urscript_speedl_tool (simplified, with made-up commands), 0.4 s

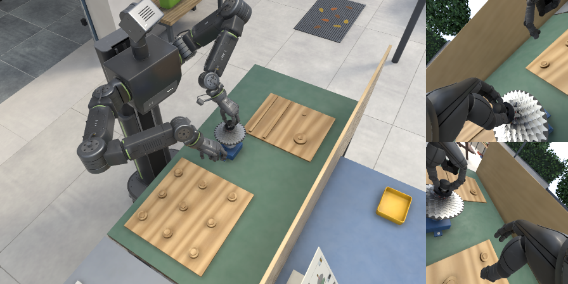R -48 1048 768, 0 100 0, 100 0 -4, 60, tips 12 3 105, 20 76 105, 5 76 105, -8 34 55, -18 33 50. L 21 1066 955, 1 100 0, -84 1 55, 18, tips 13 -24 104, 20 -54 105, 5 -56 106, -9 -34 55, -18 -33 50. Base. Camera 1259, -3 78 63, 100 4 0

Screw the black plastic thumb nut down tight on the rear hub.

right: speedl(in_tool([0.002, 0.001, 0.000, 0.00, 0.00, 0.00]), a=5)
right: rq_move(67)
right: set_thumb([0.000, 0.000, 0.000])
right: set_index([0.000, 0.000, 0.000])
right: set_middle([0.000, 0.000, 0.000])
right: set_ring([0.000, 0.000, 0.000])
right: set_little([0.000, 0.000, 0.000])
left: speedl(in_tool([-0.003, 0.000, 0.001, -0.01, 0.01, 1.89]), a=5)
left: rq_move(249)
left: set_thumb([0.000, -0.008, -0.002])
left: set_index([0.000, 0.008, 0.000])
left: set_middle([0.000, 0.005, 0.000])
left: set_ring([0.000, 0.000, -0.004])
left: set_little([0.003, -0.003, -0.004])
set_base([0.000, 0.000, 0.000])
